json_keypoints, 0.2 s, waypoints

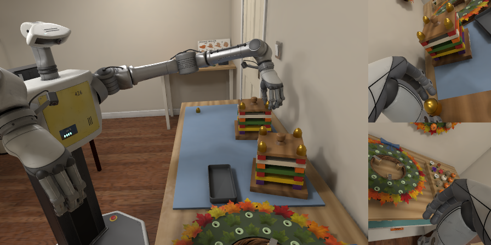R 544 -341 260, 0 0 -100, 98 -17 0, 30, tips 15 28 134, 25 73 135, 7 74 135, -11 74 132. L 774 475 171, 0 1 -100, -65 76 1, 36, tips 14 -24 134, 25 -76 135, 6 -77 136, -11 -77 132. Base. Camera 928 -536 558, -46 79 -42, 88 47 -8
{"right": {"points": [544.4, -341.0, 380.2, 520.0, -337.0, 260.2, 568.9, -345.7, 260.2], "thumb": [14.8, 27.6, 133.8], "index": [24.9, 73.3, 135.5], "middle": [6.6, 73.6, 135.5], "ring": [-11.4, 74.3, 131.6]}, "left": {"points": [774.1, 473.7, 290.8, 755.4, 495.9, 171.0, 792.0, 453.2, 170.6], "thumb": [14.3, -24.3, 133.7], "index": [25.0, -76.5, 135.1], "middle": [6.0, -77.0, 135.6], "ring": [-11.4, -77.0, 131.7]}, "base": [0.0, 0.0, 0.000]}

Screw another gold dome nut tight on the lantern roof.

{"right": {"points": [543.8, -340.5, 380.4, 518.9, -336.3, 260.4, 569.0, -345.2, 260.5], "thumb": [14.7, 27.7, 133.8], "index": [24.9, 73.2, 135.5]}, "left": {"points": [773.0, 475.8, 291.4, 745.5, 480.5, 171.5, 800.5, 470.7, 171.4], "thumb": [14.1, -23.2, 133.6], "index": [24.9, -76.9, 135.1], "middle": [5.9, -77.1, 135.6], "ring": [-11.3, -76.5, 131.6]}, "base": [0.0, 0.1, 0.000]}
